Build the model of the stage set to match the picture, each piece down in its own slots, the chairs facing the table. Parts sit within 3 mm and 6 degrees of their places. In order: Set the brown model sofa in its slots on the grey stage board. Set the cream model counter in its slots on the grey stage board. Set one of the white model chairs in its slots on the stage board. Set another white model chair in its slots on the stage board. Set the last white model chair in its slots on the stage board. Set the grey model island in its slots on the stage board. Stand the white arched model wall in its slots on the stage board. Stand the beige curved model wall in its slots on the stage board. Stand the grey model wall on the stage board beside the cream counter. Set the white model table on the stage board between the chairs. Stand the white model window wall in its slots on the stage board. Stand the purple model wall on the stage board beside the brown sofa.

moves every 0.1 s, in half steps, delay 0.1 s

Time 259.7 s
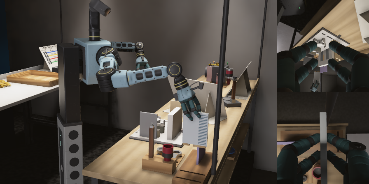C515 R566619615543589482461501408003t518491630i519510631m481510631r481491630e468588636 L512629866517581444596500528019t519517631i519482631m481483631r481517631e428581881

R539422641
R539434650503500496500
R537442655
R533450660503498496500
R529454662504498498500
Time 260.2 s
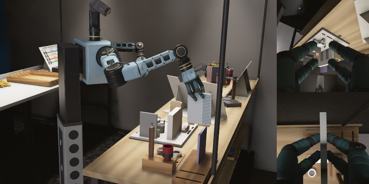C515 R573605641544588483460502408003t518491630i519510631m481510631r481491630e477583636 L513629866517581444596500528019t519517631i519482631m481483631r481517631e428581881

R526460664504498498500
R520462665504500498500
R514468666504500498500
R509470666504500498500
R503474667505498497500
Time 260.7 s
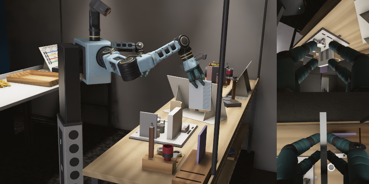C515 R578598672545588485460504408003t518491630i519510631m481510631r481491630e492576640 L513629866517581444596500528019t519517631i519482631m481483631r481517631e428581881

R497478668
R488482669e586456560
R480486668503500496500
R474488665503500496500
R466492662
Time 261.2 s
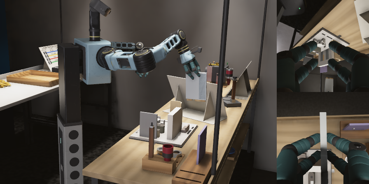C515 R578594705546587486461506408003t518491630i519510631m481510631r481491630e509568650 L513629866517581444596500528019t519517631i519482631m481483631r481517631e428581881

R459498662505500497500
R453502660e569458601
R448506659505498497500
R442510657t500525485
R436514654504498498500
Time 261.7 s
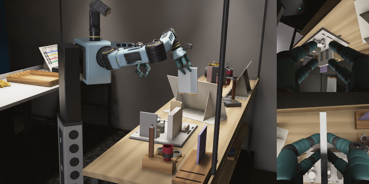C515 R570594736548587488461509408003t518491630i519510631m481510631r481491630e523560668 L512629866517581444596500528019t519517631i519482631m481483631r481517631e428581881

R431518652504500498500
R424522649505500497500
R421526646e526484634
R417530644505498497500
R414536638
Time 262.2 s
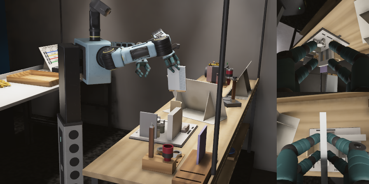C515 R557598765550586489461511409003t518491630i519510631m481510631r481491630e531556692 L512629866517581444596500528019t519517631i519482631m481483631r481517631e428581881

R410542636504498498500
R411552629504498498500
R419572615505500497500
R433596594
R456622561
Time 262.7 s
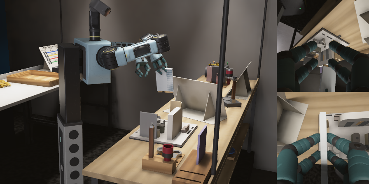C515 R541608790551585490461512409003t518491630i519510631m481510631r481491630e531556719 L512629866517581444596500528019t519517631i519482631m481483631r481517631e428581881

R475644530
R490656508
R497656499
R500644496
R500628496
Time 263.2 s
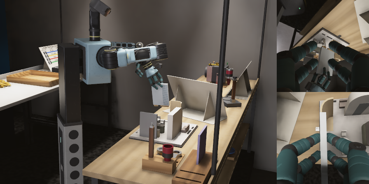C515 R537635796551585490461513409003t518491630i519510631m481510631r481491630e530568730 L512629866517581444596500528019t519517631i519482631m481483631r481517631e428581881

R500604496
R500580496
R500550496
hold
Rt500524486i500460468m500461470r500536471
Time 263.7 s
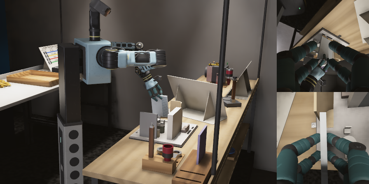C515 R537653796551585491461514409003t518491630i519510631m481510631r481491630e529578733 L512629866517581444596500528019t519517631i519482631m481483631r481517631e428581881

R500502496
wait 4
R500498496
R499498494
hold
hold
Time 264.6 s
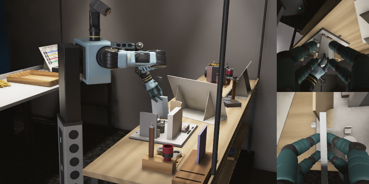C515 R537654796551585491461514409003t518491630i519510631m481511631r481491630e529579732 L512629866517581444596500528019t519517631i519482631m481483631r481517631e428581881

hold
hold
R501502497
R502506499498502501500
R504510498496502502500
R502512499497504504500
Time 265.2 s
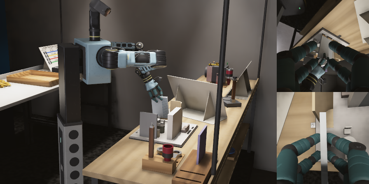C515 R537654796551586491461513409003t518491630i519510631m481511631r481491630e529579732 L512629866517581444596500528019t519517631i519482631m481483631r481517631e428581881

R502512499496502502500
R497510499
R494504501500500500500
R493502499501500502500
R499502498503500505500
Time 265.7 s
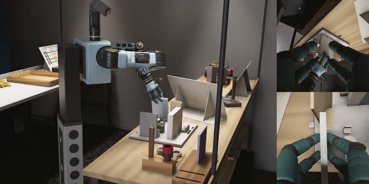C515 R537656796550586488460511409003t518491630i519510631m481511631r481491630e528581734 L512629866517581444596500528019t519517631i519482631m481483631r481517631e428581881

R506502494505498509500
R509502491
R507502487
R503502485502500504500
R499500487
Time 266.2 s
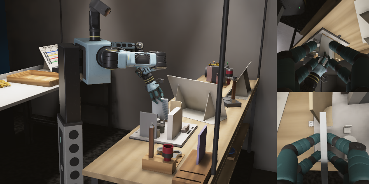C515 R538657795547588491460512409003t518491630i519510631m481510631r481491630e529581731 L512629866517581444596500528019t519517631i519482631m481483631r481517631e428581881

R496500489
hold
R500500496498500501500
R502500504495500503500
R504500507493500504500
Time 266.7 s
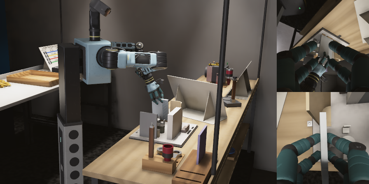C515 R538657794546588491460511409003t518491630i519510631m481510631r481491630e530581730 L512629866517581444596500528019t519517631i519482631m481483631r481517631e428581881

R504502511490500503500
R504502511490500503500
R505502513489500504500
R507502512489500504500
R505502513489498506500
